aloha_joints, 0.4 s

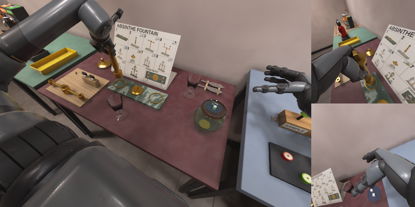R joints 21 61 -14 113 -103 31 -113, 578 -95 270, 22 91 -34, 97 -21 7, 96, tips 17 -13 122, 29 106 124, 6 107 125, -18 107 121. L joints -17 88 35 109 -127 93 -77, 481 520 238, 40 1 -92, -2 -100 -2, 15, tips 15 -29 123, 25 -59 124, 6 -62 125, -14 -43 56. Torso joints 512. Camera 115 41 541, 53 33 -78, 53 -85 0
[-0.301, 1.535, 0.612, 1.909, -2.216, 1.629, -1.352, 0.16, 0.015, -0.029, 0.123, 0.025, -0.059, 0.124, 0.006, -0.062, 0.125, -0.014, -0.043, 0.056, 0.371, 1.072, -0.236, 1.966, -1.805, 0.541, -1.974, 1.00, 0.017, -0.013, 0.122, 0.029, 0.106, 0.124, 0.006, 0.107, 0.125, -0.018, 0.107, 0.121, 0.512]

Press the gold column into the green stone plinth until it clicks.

[-0.112, 1.731, 0.335, 1.998, -2.087, 1.628, -1.092, 0.00, 0.024, -0.076, 0.096, 0.023, -0.034, 0.111, 0.006, -0.037, 0.110, -0.013, -0.043, 0.056, 0.371, 1.073, -0.235, 1.968, -1.806, 0.542, -1.970, 1.00, 0.017, -0.013, 0.122, 0.029, 0.106, 0.124, 0.006, 0.107, 0.125, -0.018, 0.107, 0.121, 0.512]
